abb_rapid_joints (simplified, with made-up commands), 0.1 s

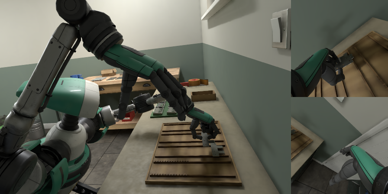R joints 162 49 -82 65 -90 108 -164, 554 -350 1174, -1 0 -100, 100 0 -1, 96, tips 15 -12 123, 21 106 124, 4 106 125, -13 107 122, -28 104 102. L joints 123 26 -76 84 65 -87 55, 680 50 908, 1 -2 -100, -100 2 -1, 9, tips 18 -30 106, 18 -63 108, 7 -44 65, -10 -42 57, -22 -41 52. Torso joints 62. Base. Camera 628 -729 1304, -20 95 -25, 98 17 -13
T_ROB_R: MoveAbsJ [161.6,49.3,-82.2,64.8,-90.0,107.9,-163.9], v10, fine, tool0;
T_ROB_R: g_MoveTo 96.0;
T_ROB_R: Set_thumb [15.0,-12.0,123.1];
T_ROB_R: Set_index [21.1,105.6,124.2];
T_ROB_R: Set_middle [4.0,106.3,125.3];
T_ROB_R: Set_ring [-12.5,106.7,121.6];
T_ROB_R: Set_little [-28.1,104.4,102.2];
T_ROB_L: MoveAbsJ [122.7,26.3,-76.2,84.5,65.4,-86.6,55.0], v10, fine, tool0;
T_ROB_L: g_MoveTo 8.7;
T_ROB_L: Set_thumb [17.6,-29.9,106.3];
T_ROB_L: Set_index [17.7,-62.8,108.0];
T_ROB_L: Set_middle [6.7,-44.4,64.7];
T_ROB_L: Set_ring [-10.0,-42.4,57.2];
T_ROB_L: Set_little [-21.6,-41.4,52.0];
Set_torso [61.5];
Set_base [0.0,0.0,0.0];

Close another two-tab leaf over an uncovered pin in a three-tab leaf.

T_ROB_R: MoveAbsJ [161.6,49.3,-82.2,64.8,-90.1,107.9,-163.9], v10, fine, tool0;
T_ROB_L: MoveAbsJ [120.7,36.3,-73.5,92.1,67.1,-86.9,52.4], v400, fine, tool0;
T_ROB_L: g_MoveTo 4.6;
T_ROB_L: Set_thumb [17.4,-31.5,105.0];
T_ROB_L: Set_index [17.9,-58.7,105.7];
T_ROB_L: Set_middle [6.7,-44.5,65.1];
T_ROB_L: Set_ring [-10.0,-43.0,57.1];
T_ROB_L: Set_little [-21.3,-41.6,51.7];
